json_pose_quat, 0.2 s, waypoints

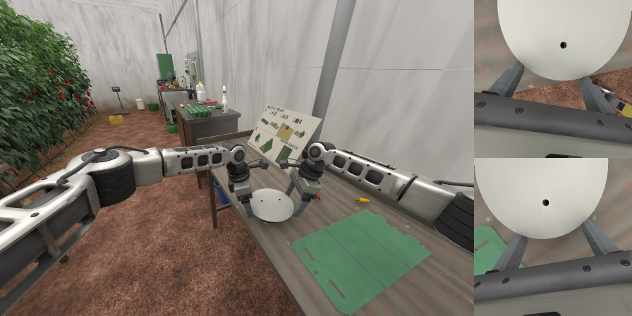R 560 -163 48, -2 26 -96, 100 9 0, 85. L 545 -11 47, 2 -26 -96, -100 -10 0, 85. Base. Camera 131 6 458, 87 5 -48, 6 -100 0
{"right": {"position": [0.560, -0.163, 0.048], "rotation": [0.098, -0.669, -0.732, -0.090], "gripper": 0.085}, "left": {"position": [0.545, -0.011, 0.047], "rotation": [0.090, 0.734, -0.666, 0.098], "gripper": 0.085}, "base": [0.000, 0.000, 0.000]}

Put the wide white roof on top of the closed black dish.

{"right": {"position": [0.549, -0.153, 0.088], "rotation": [0.102, -0.666, -0.733, -0.092], "gripper": 0.083}, "left": {"position": [0.536, -0.012, 0.088], "rotation": [0.093, 0.734, -0.665, 0.101], "gripper": 0.083}}
